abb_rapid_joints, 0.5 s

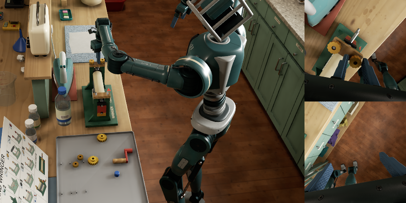R joints 134 75 -107 130 -77 93 -125, 356 -289 1193, 26 1 -96, 0 -100 -1, 110. L joints 91 20 -89 66 -89 91 -159, 570 110 1067, 0 0 -100, -44 -90 0, 31. Torso joints 483. Base. Camera -415 1521 2286, 33 -68 -65, -86 -50 9
T_ROB_R: MoveAbsJ [134.2,74.9,-107.5,130.4,-77.2,92.9,-125.2], vmax, fine, tool0;
T_ROB_R: g_MoveTo 110.0;
T_ROB_L: MoveAbsJ [91.4,19.5,-89.3,66.0,-89.5,91.5,-159.4], vmax, fine, tool0;
T_ROB_L: g_MoveTo 31.4;
Set_torso [483.3];
Set_base [0.0,0.0,0.0];

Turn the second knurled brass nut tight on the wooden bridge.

T_ROB_L: MoveAbsJ [91.1,19.4,-89.2,65.8,-89.8,91.5,-94.8], vmax, fine, tool0;
T_ROB_L: g_MoveTo 31.1;
Set_base [-0.2,-0.1,0.0];
